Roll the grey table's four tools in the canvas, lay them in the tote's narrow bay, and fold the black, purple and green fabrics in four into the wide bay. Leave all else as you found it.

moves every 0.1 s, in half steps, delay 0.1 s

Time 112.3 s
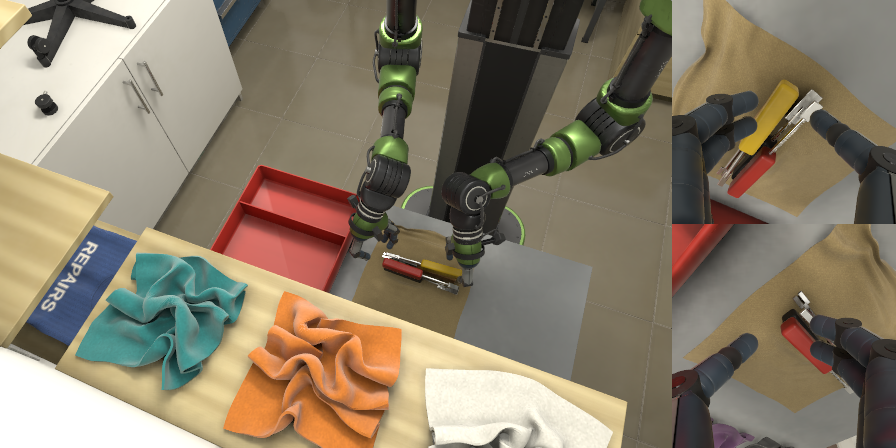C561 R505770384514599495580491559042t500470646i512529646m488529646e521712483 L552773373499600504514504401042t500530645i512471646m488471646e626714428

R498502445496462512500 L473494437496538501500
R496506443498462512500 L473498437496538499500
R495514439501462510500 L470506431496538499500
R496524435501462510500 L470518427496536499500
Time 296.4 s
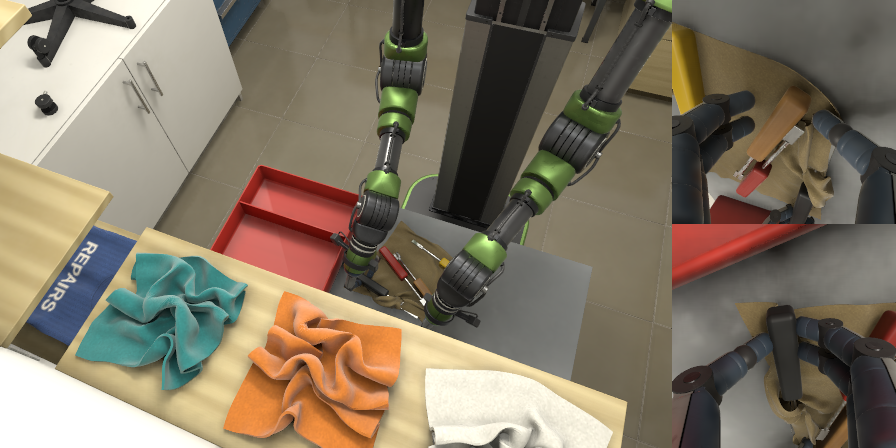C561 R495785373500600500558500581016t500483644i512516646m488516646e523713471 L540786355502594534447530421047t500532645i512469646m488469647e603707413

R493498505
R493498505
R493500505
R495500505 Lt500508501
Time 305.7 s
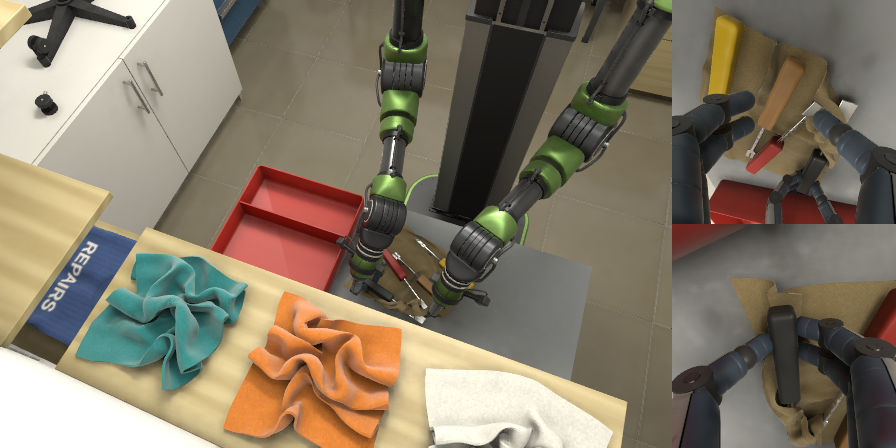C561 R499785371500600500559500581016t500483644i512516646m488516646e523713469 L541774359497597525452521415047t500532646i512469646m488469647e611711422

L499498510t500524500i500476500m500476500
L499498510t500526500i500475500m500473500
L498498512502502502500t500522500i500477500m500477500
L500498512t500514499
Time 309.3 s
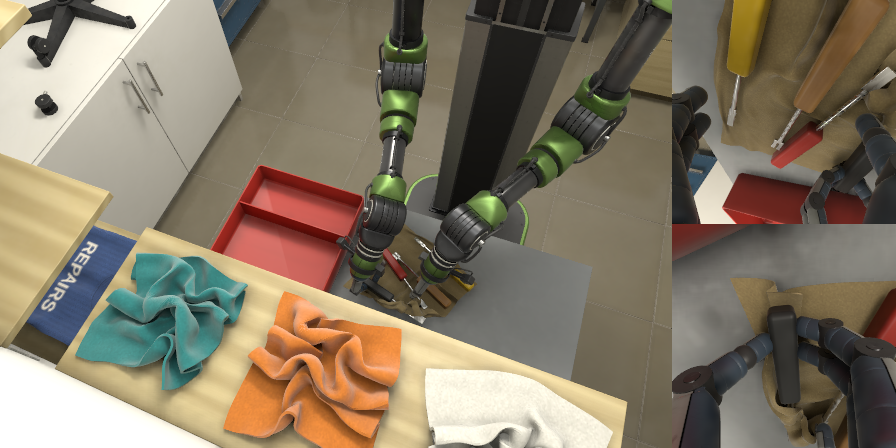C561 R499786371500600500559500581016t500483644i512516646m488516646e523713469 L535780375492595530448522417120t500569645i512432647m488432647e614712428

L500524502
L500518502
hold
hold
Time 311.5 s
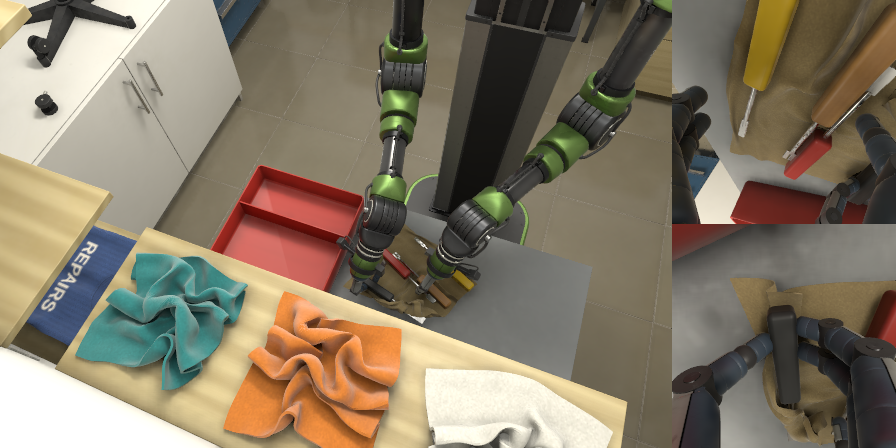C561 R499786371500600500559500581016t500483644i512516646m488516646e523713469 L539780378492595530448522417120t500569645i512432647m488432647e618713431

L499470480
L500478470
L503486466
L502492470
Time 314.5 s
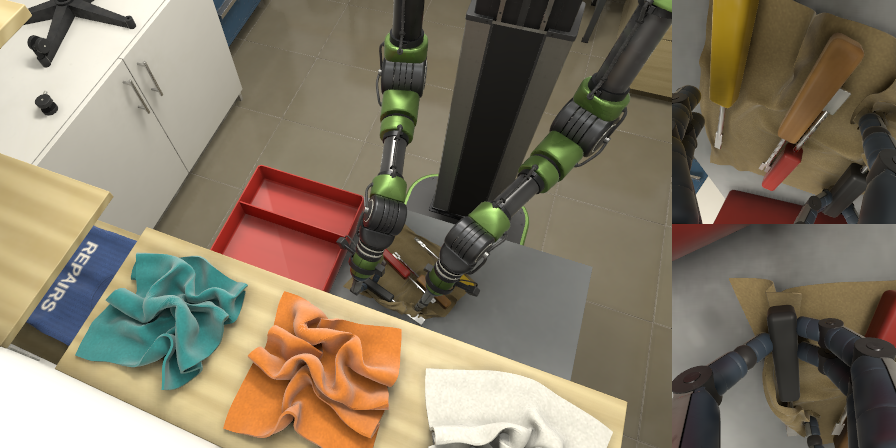C561 R499785371500600500559500581016t500483644i512516646m488516646e523713468 L539785370494595529449522417126t500572647i512427647m488427646e613712426

Lt500504498
Lt500504498
hold
Lt500504498
R498498502
R495498503
R493500505
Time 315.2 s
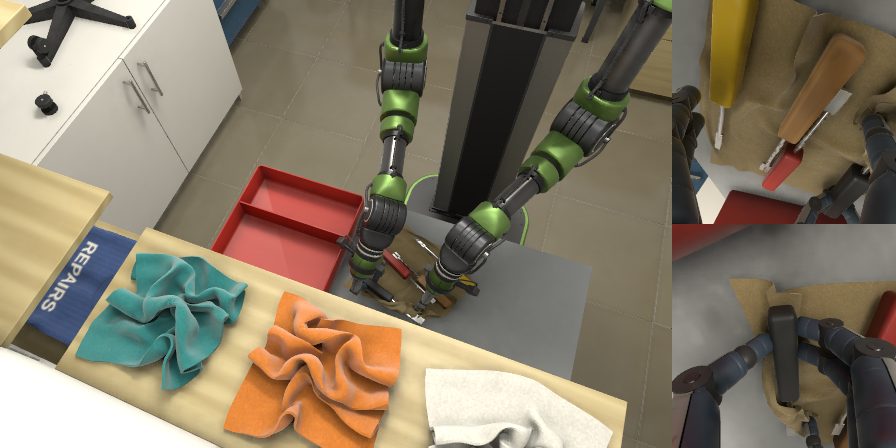C561 R499785371500600500559500581016t500483644i512516646m488516646e523713468 L539785370494595530449523417126t500574645i512427647m488427646e613712426

R493500507
R491500507
R491498507
R491498507 Lt500502499
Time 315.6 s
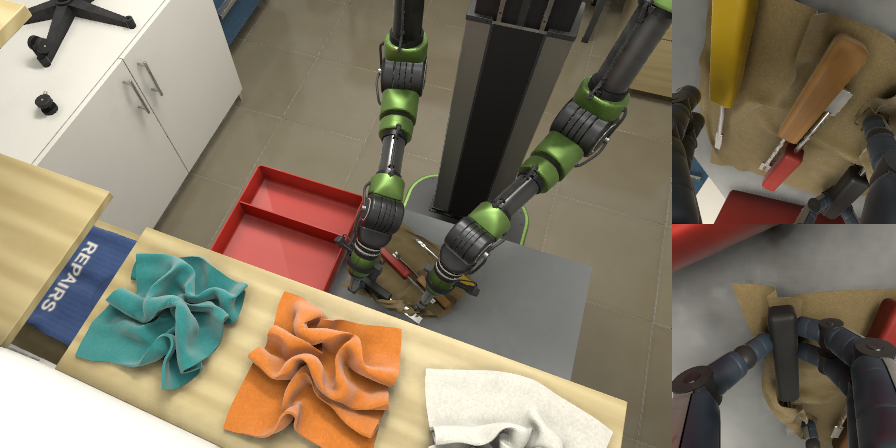C561 R498786372500600500559500581016t500483644i512516646m488516646e522713469 L539785370494595530448523417126t500575645i512427647m488427646e613712426

R491498509
R491500509
R490500511 Lt500501500
R490500511
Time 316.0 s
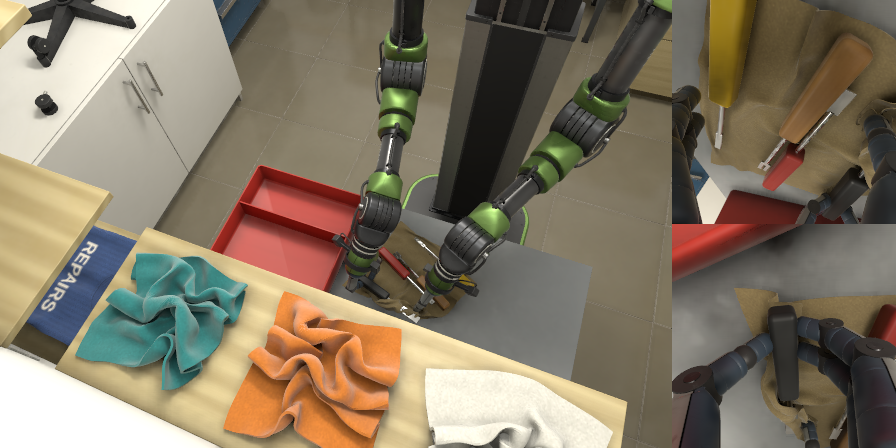C561 R497785372500600500559500581016t500483644i512516646m488516646e522713470 L538785370494595530448523418126t500576645i512427647m488427646e613712426

R488500510 Lt500499500
R488500510
Lt500499500
R491500509
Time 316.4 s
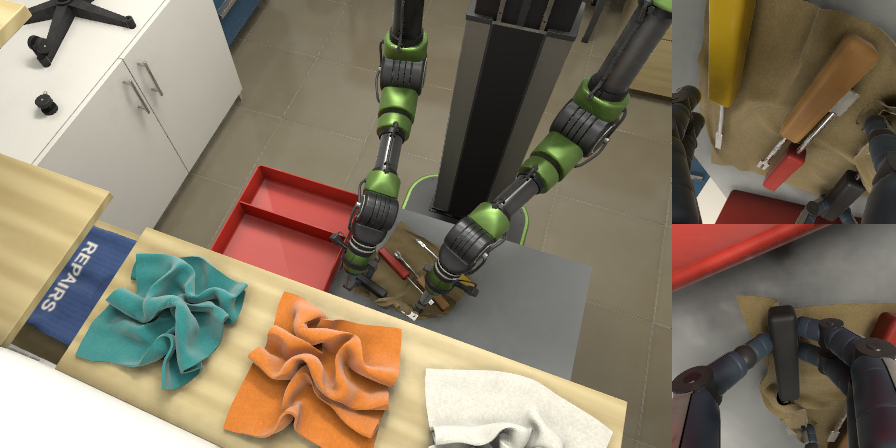C561 R495786373500600500559500581016t500483644i512516646m488516646e522713471 L538785370494595530447523418126t500576644i512427647m488427646e613712426

Lt500498501
hold
Lt500498502
hold
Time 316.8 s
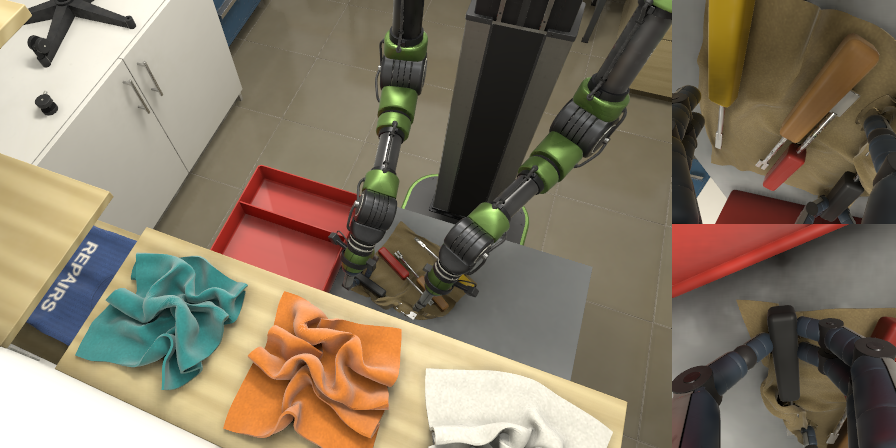C561 R494786374500600500559500581016t500483644i512516646m488516646e522713471 L538785370494595530447523418126t500576644i512427647m488427646e613712426

Lt500497502
hold
hold
Lt500497501
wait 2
R497498504 Lt500497501
R495498505
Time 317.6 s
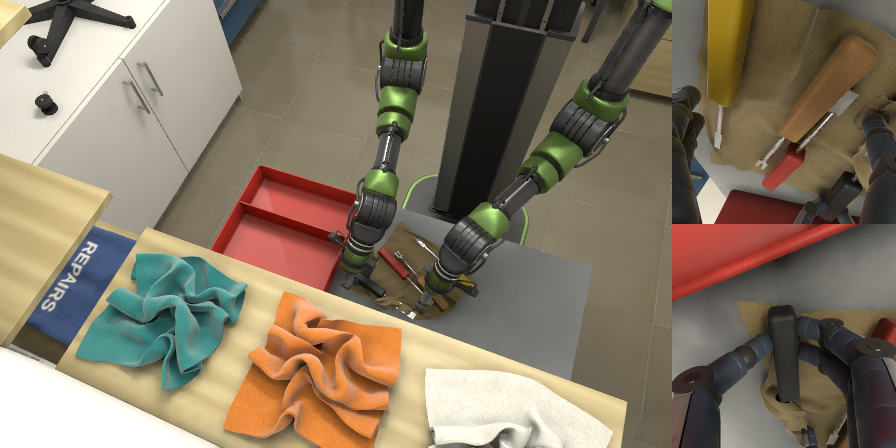C561 R494786374500600500559500581016t500483644i512516646m488516646e522713471 L538785370494595530448522418126t500575645i512427647m488427646e613712426

R493498507
R491500509
R490500511
R488500510 Lt500497501
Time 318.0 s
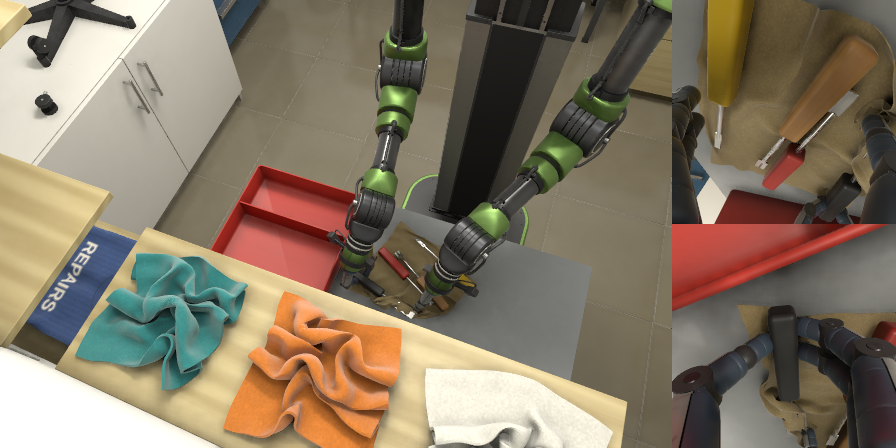C561 R493786375500600500559500581016t500483644i512516646m488516646e522713472 L538785370494595530447522418126t500574645i512427647m488427646e613712426

R488498510
R488498510
R488498510
R488500510
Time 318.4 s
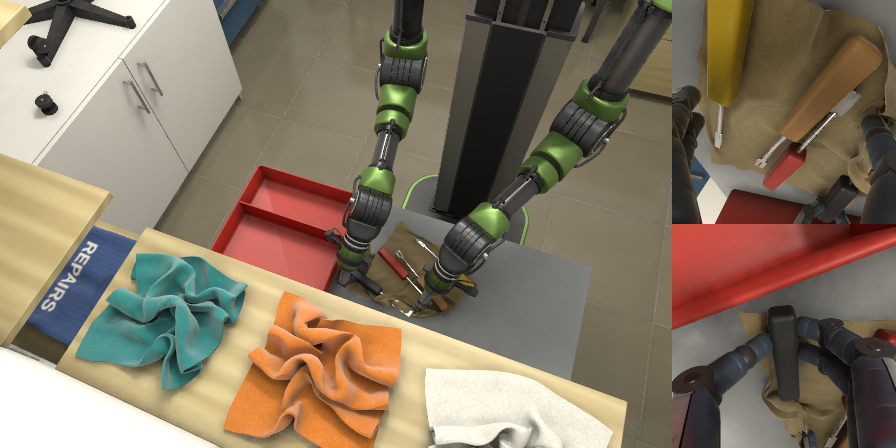C561 R492786376500600500559500581016t500483644i512516646m488516646e523713472 L538785370494595530447522418126t500574645i512427647m488427646e613712426

R488500510
R488500510
R491500509
R493500507
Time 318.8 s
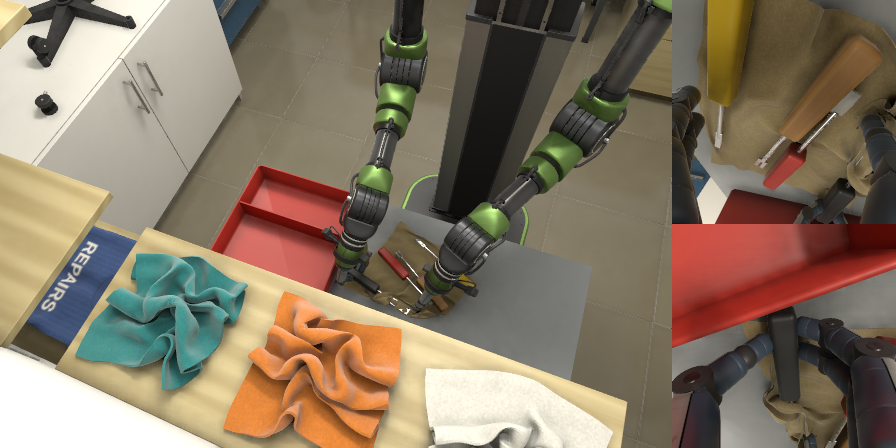C561 R490786377500600500559500581016t500483644i512516646m488516646e523713473 L538785370494595530447522418126t500573645i512427647m488427646e613712426

hold
hold
hold
Lt500499501
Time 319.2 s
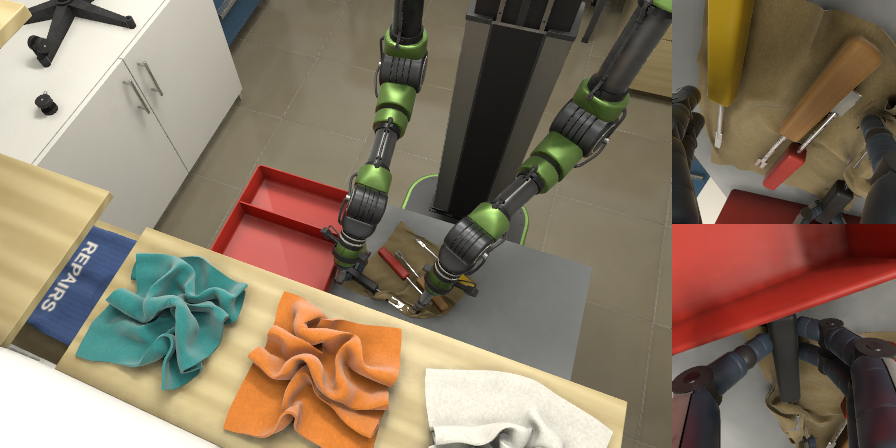C561 R490786377500600500559500581016t500483644i512516646m488516646e523713473 L538785370494595530447523418126t500573645i512427647m488427646e613712426

hold
hold
hold
hold
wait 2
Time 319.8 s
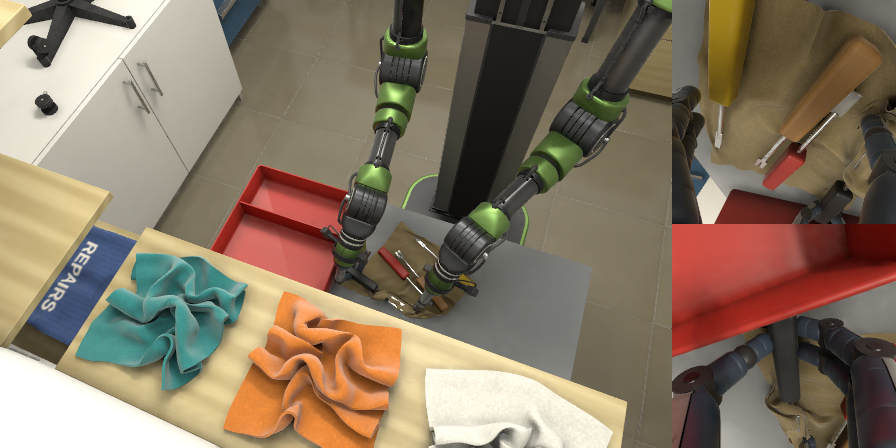C561 R490786378500600500559500581016t500483644i512516646m488516646e523713473 L538785370494595530448522418126t500574646i512427647m488427646e613712426

R500498502
hold
Lt500499500
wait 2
Lt500500501
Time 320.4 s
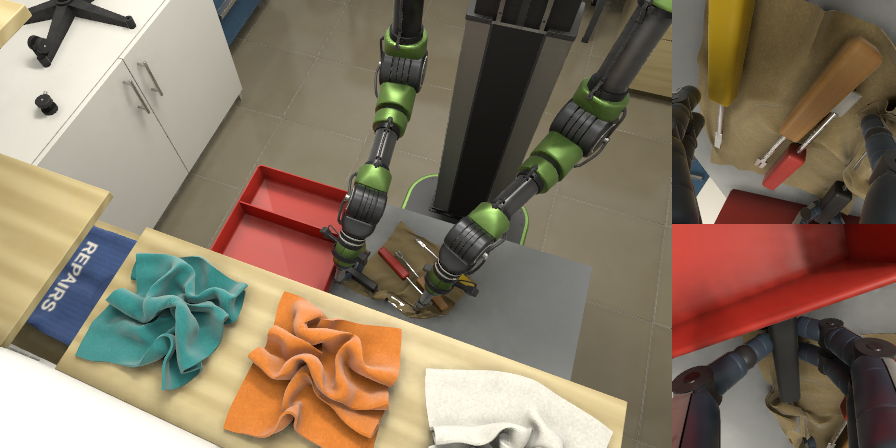C561 R490786378500600500559500581016t500483644i512516646m488516646e523713473 L538785370494595530448522418126t500574645i512427647m488427646e613712426

hold
hold
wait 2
Lt500500499
hold
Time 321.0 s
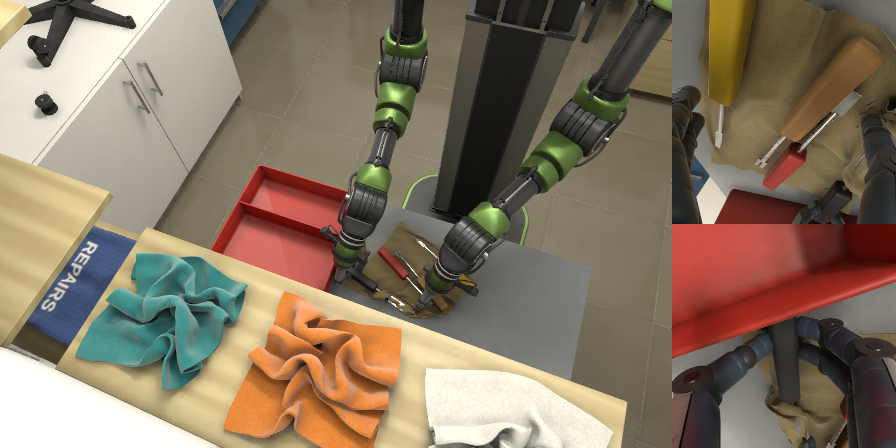C561 R490786378500600500559500581016t500483644i512516646m488516646e523713473 L538785370494595530448522418126t500574646i512427647m488427646e613712426

hold
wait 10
Lt500500501
hold
hold
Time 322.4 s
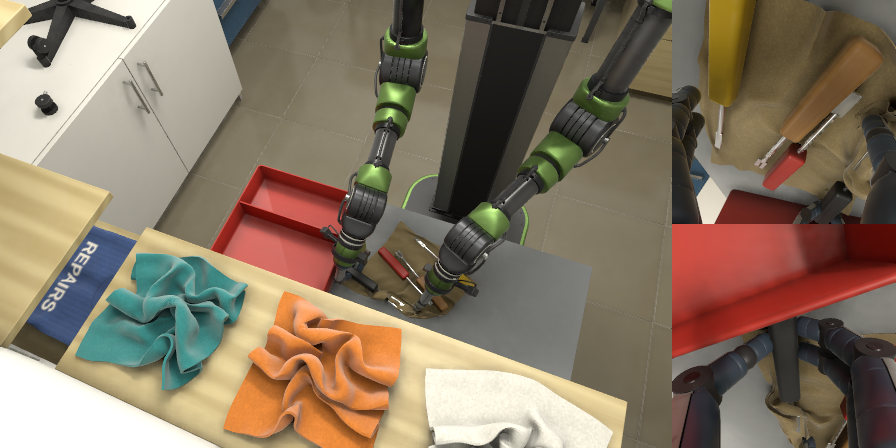C561 R490786378500600500559500581016t500483644i512516646m488516646e523713474 L538785370494595530448523418126t500574645i512427647m488427646e613712426

hold
hold
R500496500500500502500
R500492500501500504500
R502486500501498506500
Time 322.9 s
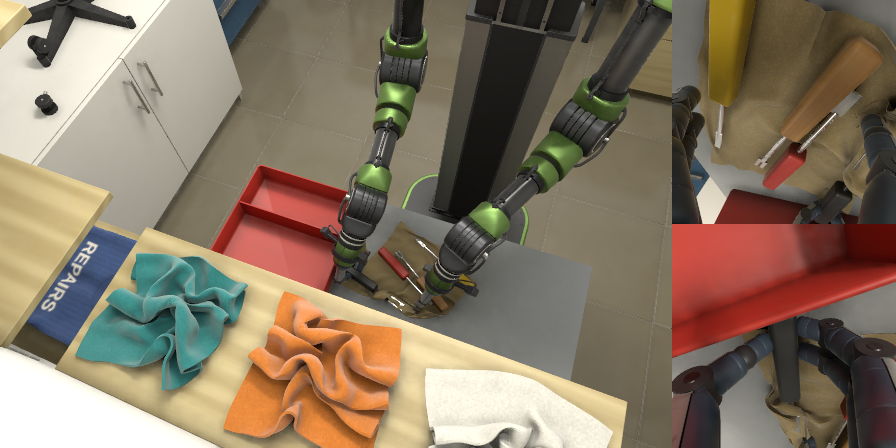C561 R489785378500600500559500581016t500483644i512516646m488516646e523713474 L538785370494595530448522418126t500574646i512427647m488427646e613712426

R502482500503498507500 Lt500500499
R502480502503498507500
R502480500503498508500
R502480500503498508500
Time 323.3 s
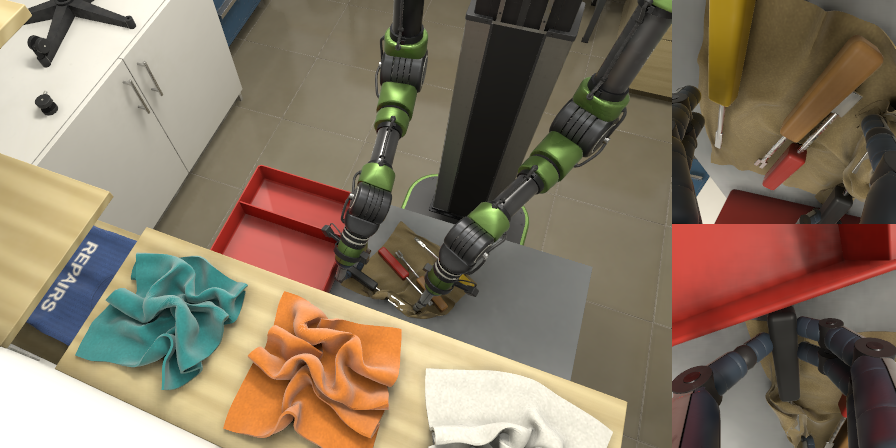C561 R490783378496600502558501582016t500483644i512516646m488516646e523714474 L538785370494595530448522418126t500574645i512427647m488427646e613712426

R500480502503498508500
R500480502503498507500
R500480502503498508500
R500480502503498508500
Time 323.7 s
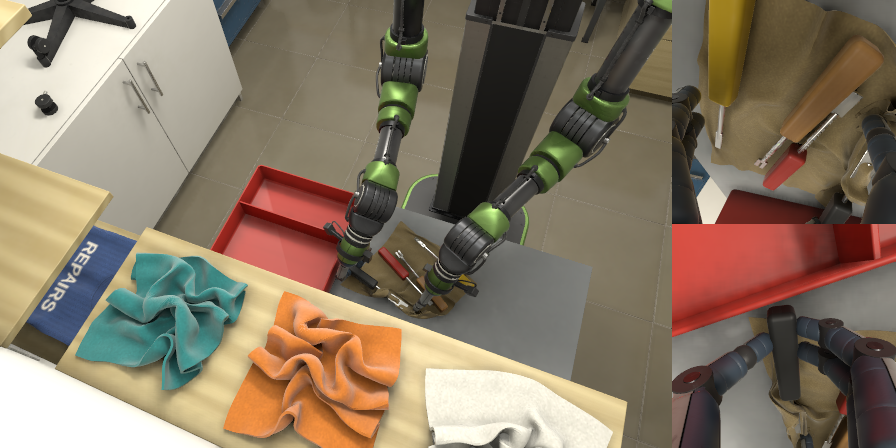C561 R490780378491599504557502582016t500483644i512516646m488516646e523714474 L538785370494595530447523418126t500574645i512427647m488427646e613712426

R500478502503498508500 Lt500500501
R498478502503498507500
R498478502503498507500
R496478501503498508500
